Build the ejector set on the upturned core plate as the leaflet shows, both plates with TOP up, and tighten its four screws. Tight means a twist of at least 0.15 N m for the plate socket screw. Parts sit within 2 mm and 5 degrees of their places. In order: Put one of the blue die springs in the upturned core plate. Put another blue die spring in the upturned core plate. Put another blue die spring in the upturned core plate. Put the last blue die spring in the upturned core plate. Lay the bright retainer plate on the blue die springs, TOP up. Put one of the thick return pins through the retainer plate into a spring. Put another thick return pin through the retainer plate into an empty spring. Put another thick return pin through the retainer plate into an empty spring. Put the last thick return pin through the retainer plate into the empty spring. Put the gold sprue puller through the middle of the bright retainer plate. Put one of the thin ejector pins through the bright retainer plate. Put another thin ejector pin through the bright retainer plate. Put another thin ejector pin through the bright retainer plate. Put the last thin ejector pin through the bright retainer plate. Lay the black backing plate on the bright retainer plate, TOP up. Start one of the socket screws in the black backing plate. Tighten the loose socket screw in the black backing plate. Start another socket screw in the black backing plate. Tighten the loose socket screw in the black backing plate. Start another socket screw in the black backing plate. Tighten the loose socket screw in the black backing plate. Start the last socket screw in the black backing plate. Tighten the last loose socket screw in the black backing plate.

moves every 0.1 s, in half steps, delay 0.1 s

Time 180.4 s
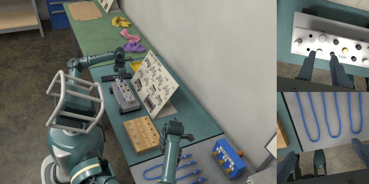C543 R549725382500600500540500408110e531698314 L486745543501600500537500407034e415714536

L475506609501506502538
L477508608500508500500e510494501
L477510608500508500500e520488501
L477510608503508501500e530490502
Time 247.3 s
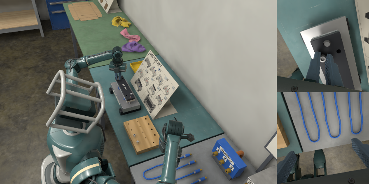C543 R549725382500600500540500408110e531698314 L482749548500600500597500474011e411715535

L497504499501610502500
L496504500501610502500
L496504500499610503500
L496504500499608503500
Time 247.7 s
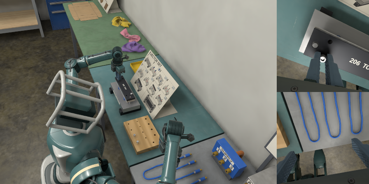C543 R549725382500600500540500408110e531698314 L482749548501600500547500412011e411715535

L496504500501608502500
L496504500501608502500
L496504500501610502500e500496500
L495504503501610502500
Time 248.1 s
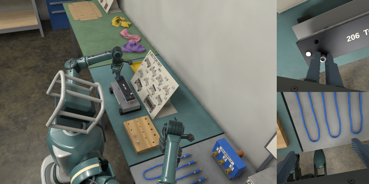C543 R549725382500600500540500408110e531698314 L482749548500600499469500405011e411716535

L495504503501608502500
L495504503501606502500
L497504502501608502500
L497504502501610502500
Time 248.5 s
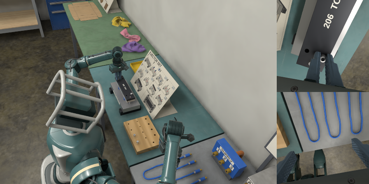C543 R549725382500600500540500408110e531698314 L482749548500600499409500458011e411715535

L497504502503608501500
L497504502503608501500e496494498
L498504504500610500500
L498504504500610500500
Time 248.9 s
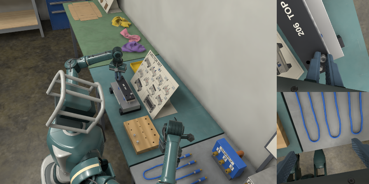C543 R549725382500600500540500408110e531698314 L482749548500600500407500536011e411715535

L498502504501608502500
L498502504501600502500
L499502503500564500500
L499502503500524500500
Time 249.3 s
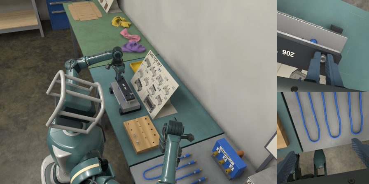C543 R549725382500600500540500408110e531698314 L482749548499600500457500590011e411716535

hold
hold
L499502503500500500510
L499502503500500500509
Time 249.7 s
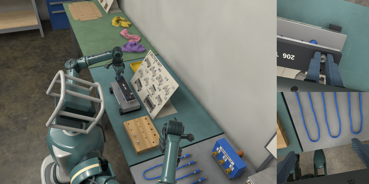C543 R549725382500600500540500408110e531698314 L482749548499600499461500592011e411716535

hold
hold
L500500500500492500500
L500500500500454500500
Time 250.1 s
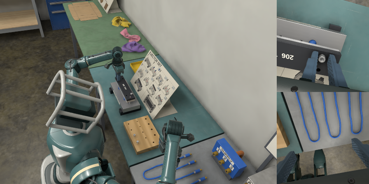C543 R549725382500600500540500408110e531698314 L481750548499600499461500592020e411716535

L500500500500414500500
L499500498501396502500
L500500500501392502500e497496499
L500500500500392500500
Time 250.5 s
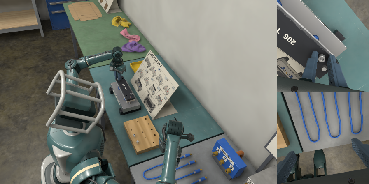C543 R549725382500600500540500408110e531698314 L481750548499600500409499542020e411716535

L500500500500392500500
L500502500500394500500
L500500500500392500500
L500500500500392500500e499494498
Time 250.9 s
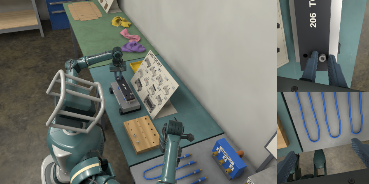C543 R549725382500600500540500408110e531698314 L481750548499600500404499473020e411716535

L500500500500392500500
L502498499500392500500
L500500500500394500500
L500500500500392500500
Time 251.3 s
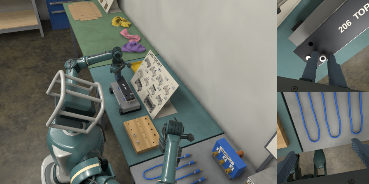C543 R549725382500600500540500408110e531698314 L481750548500600500463500407020e411716535

L500500500500392500500
L500500500500392500500e499492498
L500500500500392500500
L500498500500392500500
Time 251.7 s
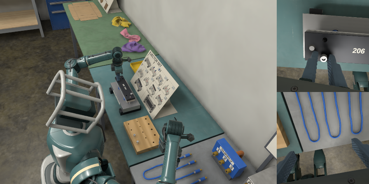C543 R549725382500600500540500408110e531698314 L482749548500600500542500409020e411715535

L500502500500394500500
L500502500500394500500
L500500500499392498500
L500500500499392498500
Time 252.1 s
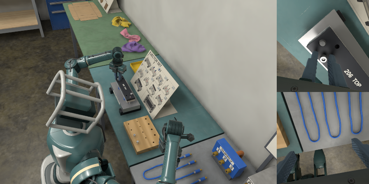C543 R549725382500600500540500408110e531698314 L481750548500600500595500468020e411715535

L500500500500392500500
L500500500500392500500e499490498
L500500500500392500500
L500498500500392500500
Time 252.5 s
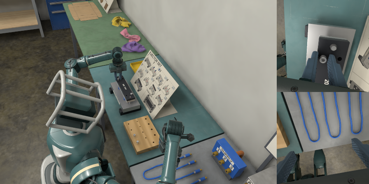C543 R549725382500600500540500408110e531698314 L482750548500600500593500538020e411715535

L498502501500392500500
L500500500500394500500
L500500500500400500500
L500500500500436500500
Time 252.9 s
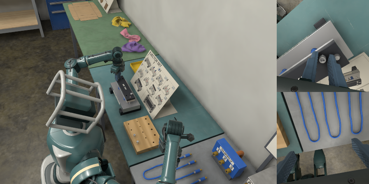C543 R549725382500600500540500408110e531698314 L481750548499600500537500593020e411715535

hold
hold
hold
L500500500500500500480
hold
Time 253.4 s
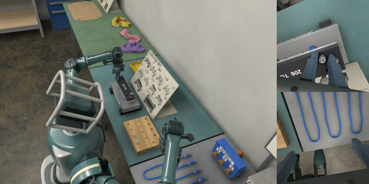C543 R549725382500600500540500408110e531698314 L481750548499600500519500598020e411715535

hold
hold
L500500500500524500500
L500500500500568500500
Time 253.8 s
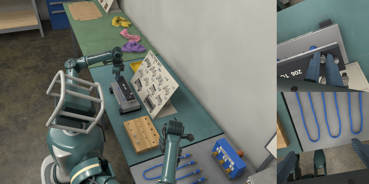C543 R549725382500600500540500408110e531698314 L481750548499600500519500598012e411715535

L500500500500598500500
L500500500500606500500e497498499
L500500500500606500500
L500500500500608500500
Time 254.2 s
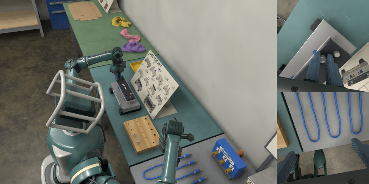C543 R549725382500600500540500408110e531698314 L481750548499600500573500568012e411715535

L499500498500608500500
L499500498500608500500
L499500498500608500500e497498499
L497500499500608500500
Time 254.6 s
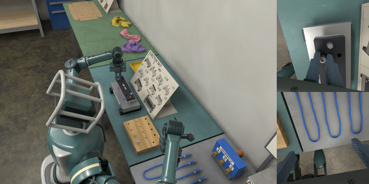C543 R549725382500600500540500408110e531698314 L482750549500600500599500484012e411715535

L496500498500608500500
L496500498499608503500
L494500499499608503500
L494498499501608502500e499494498
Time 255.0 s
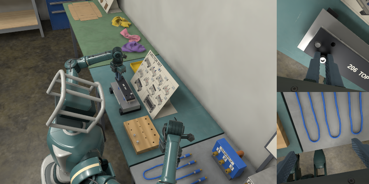C543 R549725382500600500540500408110e531698314 L482750548500600500564500423012e411716535

L494498499501608502500
L496498500501608502500
L494498502501606502500
L494498502501606502500
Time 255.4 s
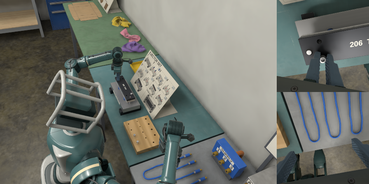C543 R549725382500600500540500408110e531698314 L482750548500600500487500401012e411715535

L494498502501608502500
L495498503501608502500
L495498503501606502500e499492498
L495498503503608501500
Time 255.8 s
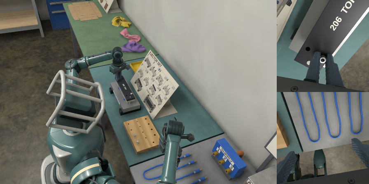C543 R549725382500600500540500408110e531698314 L482750548500600499419499441012e411716535

L496498505503606501500
L496498505503606501500
L496498505502606499500
L498498504500606500500
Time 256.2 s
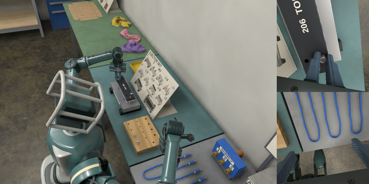C543 R549725382500600500540500408110e531698314 L482750548499600499402500518012e411715535

L499498506502608499500
L499498506502606499500
L500498504502582499500e500496500
L499498503502540499500
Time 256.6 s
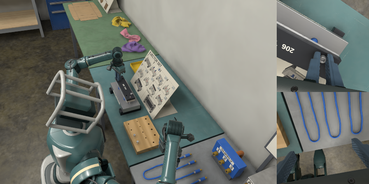C543 R549725382500600500540500408110e531698314 L481750548499600499445500583012e411716535

L499498503502510499500
hold
hold
L499498503500498500510
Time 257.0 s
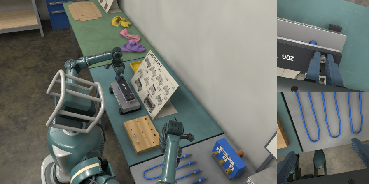C543 R549725382500600500540500408110e531698314 L481750548499600499462500592012e411716535

L499498503500498500508
hold
hold
L502500499502476499500
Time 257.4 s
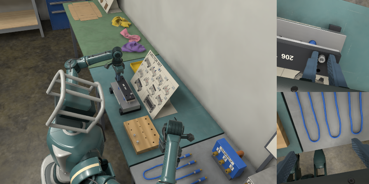C543 R549725382500600500540500408110e531698314 L481750548499600499461500592020e411716535

L502500499500432500500
L500500500500402500500
L500500500501394502500
L500500500500394500500e499494498
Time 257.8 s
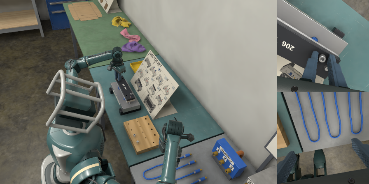C543 R549725382500600500540500408110e531698314 L481750548500600500426500567020e411716535

L500500500500392500500
L500498500500392500500
L500500500500392500500
L500500500500394500500
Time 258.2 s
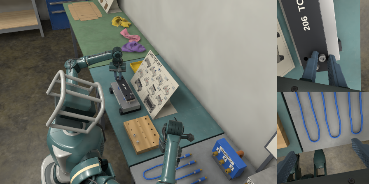C543 R549725382500600500540500408110e531698314 L481750548499600500400499492020e411715535

L500500500500392500500
L500500500500392500500
L500500500500392500500e496492498
L500500500500394500500
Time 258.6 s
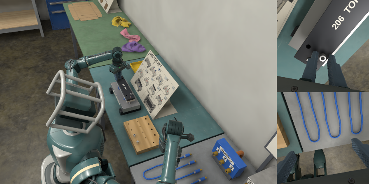C543 R549725382500600500540500408110e531698314 L481750548499600500437500422020e411716535

L500498500500394500500
L498502501498392501500
L500502500499392498500
L500500500500392500500
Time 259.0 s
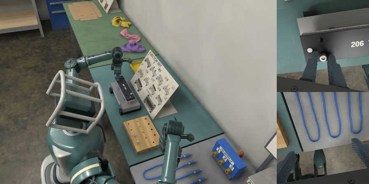C543 R549725382500600500540500408110e531698314 L481750548499600500513500401020e411715535

L500500500500392500500
L500500500500394500500
L500500500500392500500e497496499
L500500500500392500500
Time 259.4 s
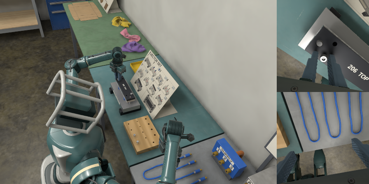C543 R549725382500600500540500408110e531698314 L481750548499600500581500441020e411716535

L500500500500392500500
L500500500500394500500
L500500500500392500500
L500500500500392500500e499492498
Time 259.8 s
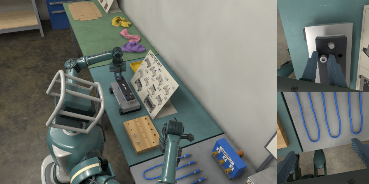C543 R549725382500600500540500408110e531698314 L481750548499600500596501528020e411715535

L500500500500392500500
L500498500502392499500
L500500500500394500500
L500500500500418500500
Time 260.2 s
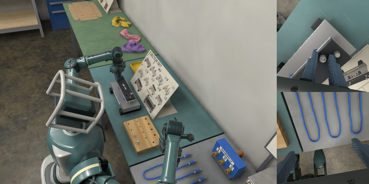C543 R549725382500600500540500408110e531698314 L481750548499600500554500584020e411715535

L500500500500460500500
hold
hold
L500500500500500500480
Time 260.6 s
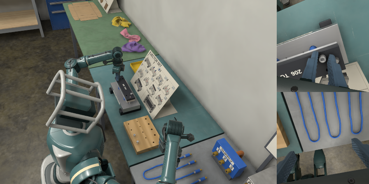C543 R549725382500600500540500408110e531698314 L481750548499600500519500598020e411715535

hold
hold
hold
L501500502500508500500
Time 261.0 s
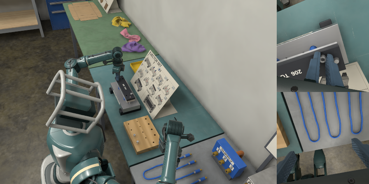C543 R549725382500600500540500408110e531698314 L481750548499600500519500598011e411715535

L501500502500546500500
L500500500500586500500
L500500500500604500500
L500500500500606500500e497498499
